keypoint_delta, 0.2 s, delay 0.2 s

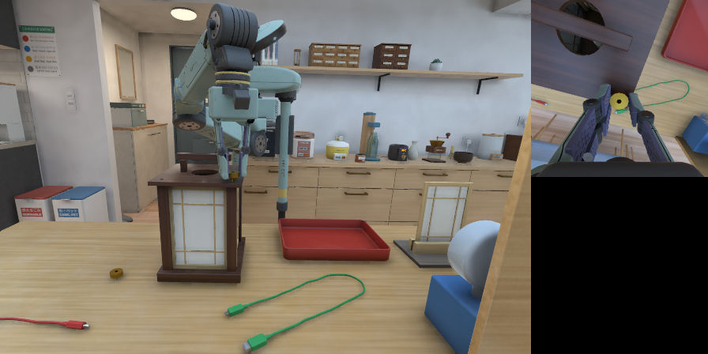R -60 109 517, 0 100 0, 95 0 30, 24. Base. Camera 1159, 1 24 97, 100 -3 0

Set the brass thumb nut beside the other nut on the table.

R500493500509500503491500497 B500500500
